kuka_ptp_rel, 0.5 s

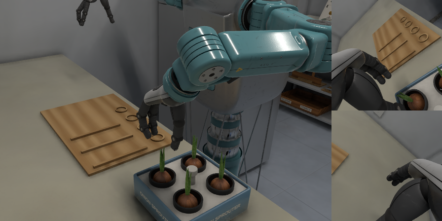R joints 111 70 -77 130 78 -88 59, 442 -275 1114, 0 0 -100, 100 0 0, 96, tips 15 -12 123, 21 106 124, 4 106 125. L joints 98 71 -85 70 124 -83 -74, 490 449 1013, 0 0 -100, -31 95 0, 52, tips 15 -14 124, 22 -80 125, 4 -80 126. Torso joints 288. Base. Camera 716 949 1345, -38 -81 -44, -91 42 1

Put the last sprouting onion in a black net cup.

R: PTP_REL {A1 -0.16, A2 0.03, A3 -0.11, A4 0.02, A5 -0.16, A6 0.14, A7 0.01}
L: PTP_REL {A1 6.82, A2 -0.13, A3 0.02, A4 -11.22, A5 -0.87, A6 -11.71, A7 -5.32}
SET_torso({t1 0.9})
